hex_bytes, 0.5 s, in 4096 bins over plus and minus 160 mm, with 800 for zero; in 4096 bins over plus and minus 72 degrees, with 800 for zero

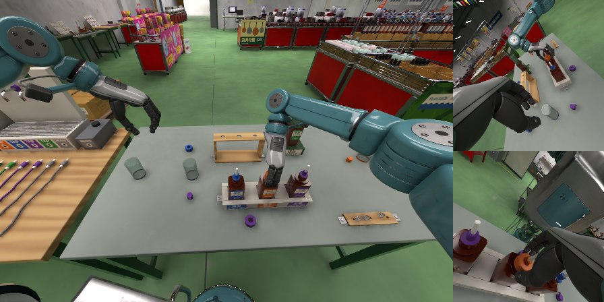R 143 398 293, -1 100 -1, -25 -1 -97, 41, tips 15 19 124, 23 75 125, 6 75 125. L -227 248 338, 0 100 -1, -92 0 -39, 26, tips 15 -26 125, 23 -67 125, 6 -67 125. Base. Head 12 45. Camera 1340, 0 70 71, 100 0 0

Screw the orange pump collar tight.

7FE7FE7FB7FE7FC7DBAD47FF83A8008007BE8008017C7801800800800800800800BBA800800800800800800800800800800800800800800
